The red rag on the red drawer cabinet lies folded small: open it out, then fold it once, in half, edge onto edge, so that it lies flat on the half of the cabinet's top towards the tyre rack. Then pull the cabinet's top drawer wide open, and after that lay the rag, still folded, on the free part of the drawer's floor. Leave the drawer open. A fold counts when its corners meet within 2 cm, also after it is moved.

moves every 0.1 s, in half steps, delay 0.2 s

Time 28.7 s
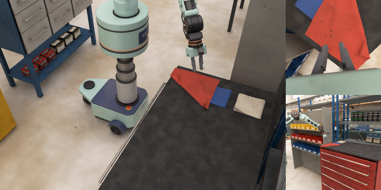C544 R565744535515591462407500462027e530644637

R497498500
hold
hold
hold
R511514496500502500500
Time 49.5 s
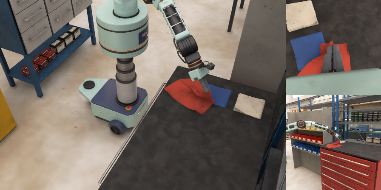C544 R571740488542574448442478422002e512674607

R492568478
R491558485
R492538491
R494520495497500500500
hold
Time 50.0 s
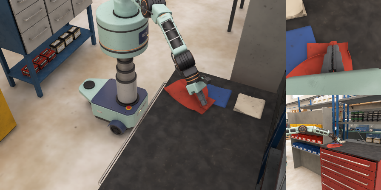C544 R569754483543573447441478422002e511690602

hold
hold
hold
R499496502500500500510
R497494503500500500512
R495492503
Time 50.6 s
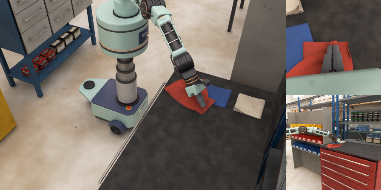C544 R569755483543573446441477422002e510692602

R493488505
R487474513
R481462526503502500500e500418518
R476454551507508501500
R473458579514518501506
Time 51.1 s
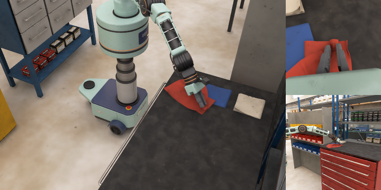C544 R567753484543573446441477422014e510688602

R472470609524528502500
R468478629530536504503
R467482644534540502500
R467484649536542504504
R470488646536542504500
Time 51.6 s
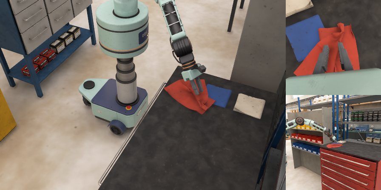C544 R563747501535579450431486429023e513664611

R469488638535540505500
R473488615530534504500
R479492589523526503500
R487496554514516501500
R494498529
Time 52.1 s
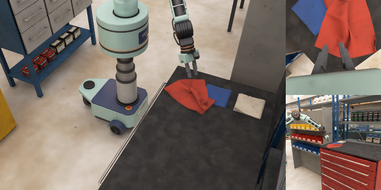C544 R557744528522590462414499448027e522644631

R500500513504504501500
hold
hold
hold
R517508496500506500500
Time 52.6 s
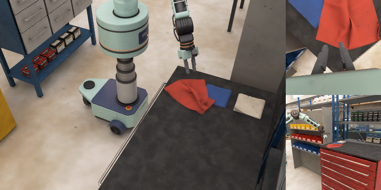C544 R557744532520591464412500452027e523643633

R533516491499512502500
R553528486499518502500
R562534481499522502500
R563536480499522502500
R561536480499522502500
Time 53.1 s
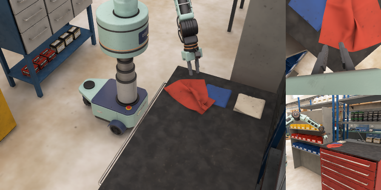C544 R563747530516591463409499458027e530649633

R550536487499516502500
R533534491499512502500
R514530496
R504528498e516526500
R503520500
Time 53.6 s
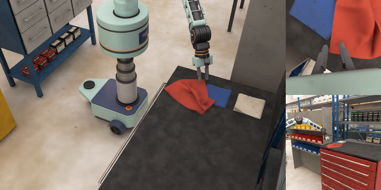C544 R571755527511591461405498469027e538660633

R506514502
R502504501500500500503
R502504501500500500503
R502504501500500500503
R499504502
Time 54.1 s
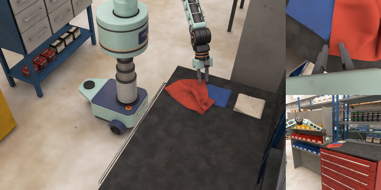C544 R572757527511591460405498469026e539662633

R494504501
R497506500502500501500
hold
R497506500
hold
hold
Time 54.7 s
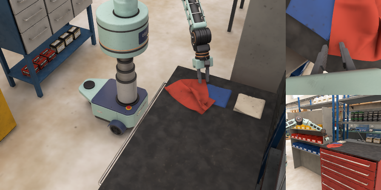C544 R572756527511591460405498469029e539662633

R496506499502500501490
R491508498
R490508497
R488510495
R491506495500500500494
R491506495500500500491
R487504494500500500494
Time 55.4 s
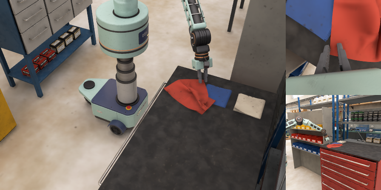C544 R571757527511591461405498469014e539662632

R488502493
R489500494
hold
R494500498
R498500499500500500495
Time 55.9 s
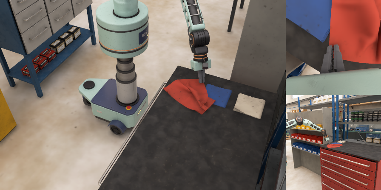C544 R569758526511591461405498469003e538663631

hold
R500496500
R499488502
R497478500
R496472499
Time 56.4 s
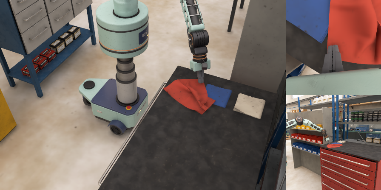C544 R569758525511592461405498469000e538662631

R494472498
R496480499
hold
hold
R500498500
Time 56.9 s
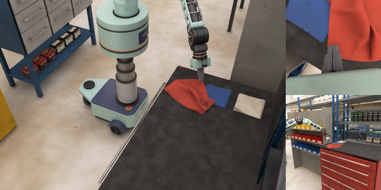C544 R568754525511591461405498469000e537660631

R500498500
hold
hold
R500500500
R503500503500500500511
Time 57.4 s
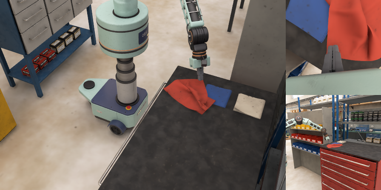C544 R568753525511591461405498469000e537660631

R505498507498502499500
R508500509500504497523
R507500511
R505502509500504497521
R502506507501504498500
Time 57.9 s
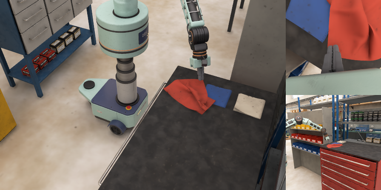C544 R569754526511591461405498470018e538660632

R502512507
R500520503
R499520502500502500496
R497516500
R496510499500500500492
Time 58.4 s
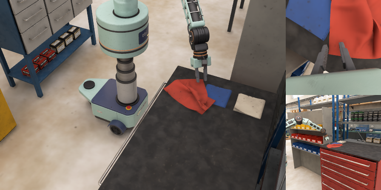C544 R570755527511591461404499472028e538660633

hold
R494508498500500500490
R494506498500500500495
R494504498500500500494
R494504498
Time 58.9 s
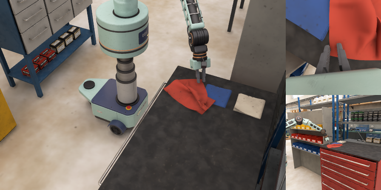C544 R569757527511591461404500472017e538661632

R495504496500500500497
R494504498
R494502498500500500497
R494502498
R495502496500500500505
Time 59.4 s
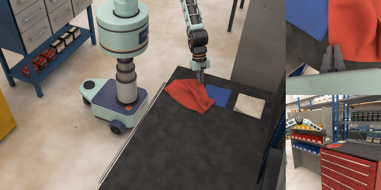C544 R568758527511591461404500472002e538661631

R495500496
hold
hold
R500494500500500500495
R497484500
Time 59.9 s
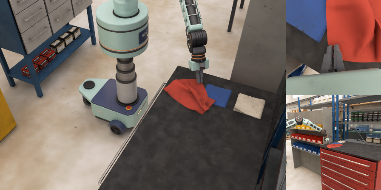C544 R568758526511591461404500472004e537661631

R497476500
R496470499
R496474499
R496482499
hold
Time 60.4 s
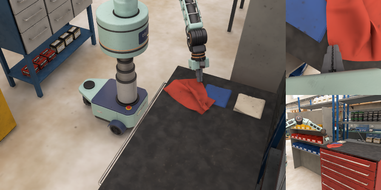C544 R567755526511591461404500472002e537659631

hold
R500498500
hold
hold
R490478497501496496500
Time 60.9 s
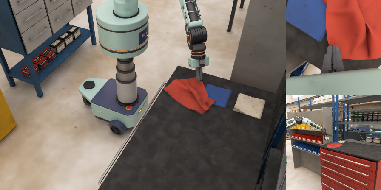C544 R567754526511591461404500472002e536659632

R477456494503492490500
R462436489507486482500
R455432489511480478500
R452438486513474472500
R445446485514470467500
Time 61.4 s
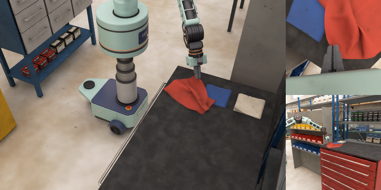C544 R564749525515591462405504470002e531654630

R443460484515468463500e382478442
R440470484515468463500e385494439
R440482484516468462500e390514435
R436492483516468462500
R437504485515468460500
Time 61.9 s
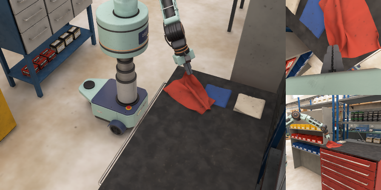C544 R554740522540589476415525454002e511647620

R437516485515468463500
R440532484511474470500
R440548484507482479500
R445558485505490488500
R453556487502494491500
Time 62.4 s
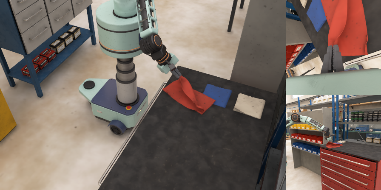C544 R542740519563578494435549442002e492655608

R468540492
hold
R493508499500500500500
hold
hold
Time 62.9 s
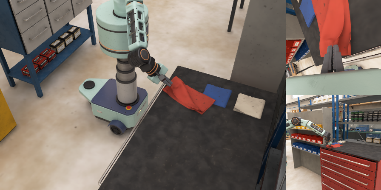C544 R534750517568573499441554440002e485665602

hold
hold
R493510496
R486520491
R485530490
R488532493
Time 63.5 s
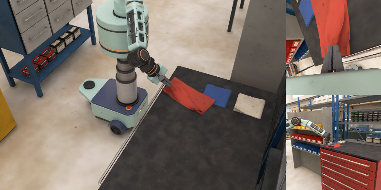C544 R533751516567574499441553440002e485664602

R494524498
hold
hold
R498502499
hold
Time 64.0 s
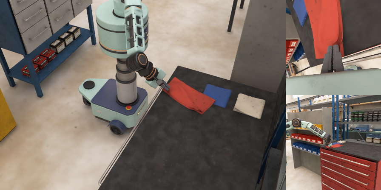C544 R532755515567574499441554440002e484669600

hold
hold
hold
R499496502500500500510
R496492502500500500512
R494490501
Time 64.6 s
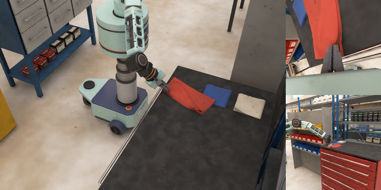C544 R532756515567574499440553440002e484669600

R490486500
R483476499
R477460497
R488436493
R506418487
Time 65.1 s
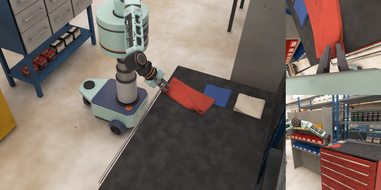C544 R530754515567574499440554440014e483668600

R535406477
R558400470501500498504
R570406469501510496500
R570420472503522490513
R555444478505542481500
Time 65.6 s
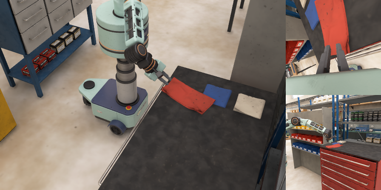C544 R534737511568574499440554440014e485665602

R538462485506560474517e505424538
R523476491507574467500e495408547
R511484493508580465509
R509488495509584464500
R511494496510582466508
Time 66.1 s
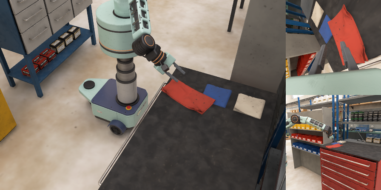C544 R543728507573565482434563459035e486656606

R511496499508574468500
R510498503507566472500
R510502503508560475509
R509502502509556476500e526474524
R507502504508554478500e567476532
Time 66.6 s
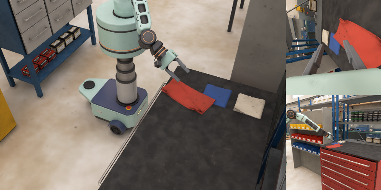C544 R545726506568550447439579496052e483643614

R506500502508554478509e602480543
R506500502506560477500e634488554
R507496501506564474500
R507498501506562474507e657512567
R507498501505554478500e666528575
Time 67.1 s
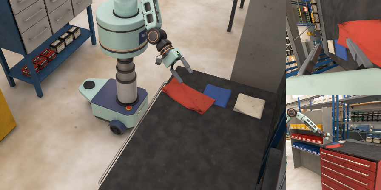C544 R547727507553545428455587521070e495639620

R506498499502544481500e675548580
R509492502501536486500e668562582
R510486500500532484503e650568579
R512486502501530486500e628570572
R512488502500530487500e602566561
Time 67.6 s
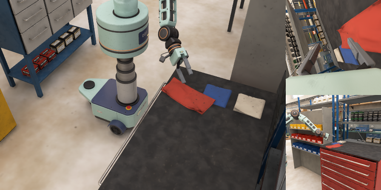C544 R548728508530542414479590537080e530647636

R509492502499522492500e570548544
Re539530525
hold
hold
hold
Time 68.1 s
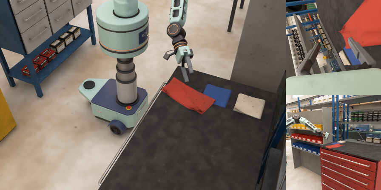C544 R550727508519541411491591540080e543655643

hold
hold
R500498500
R501500496499496504496
R500502490497488513500e507516495
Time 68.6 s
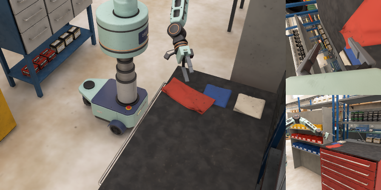C544 R550727508519540411491591539080e544655644

R501504483494476526489e509528486
R506510474490464541500e506536477
R510512469488454552482e498538467
R510514466486448558500e493538461
R512514466485444563493
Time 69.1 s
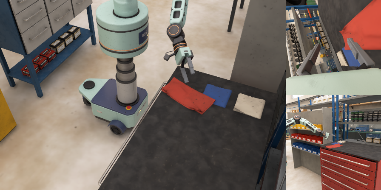C544 R550727506523541412478591536069e545658642

R514516467483442564500
R512516466483442564494
R512516466483442564500
R511516465485442563492
R512518466485442563500
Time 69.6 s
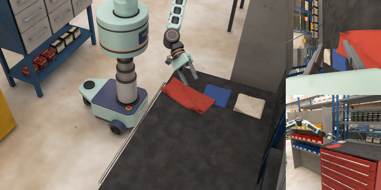C544 R553730499537545418434574511049e543666634

R512518466485444563493
R512518466483444564500
R513520469483444564493
R510520469485442565500
R511524468486448558500
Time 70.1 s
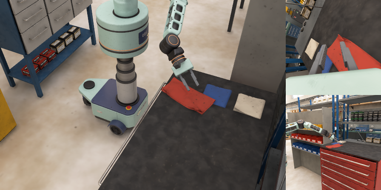C544 R555734492545555429412540475034e539675625

R511530462489456548500
R512542458492470535500
R514552452495482519500
R514560455498492509497
R513558462
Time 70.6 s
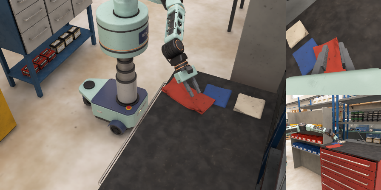C544 R558739485544566439417504444027e532686615

R510552472
R507542482
R507536488
R509524495
hold
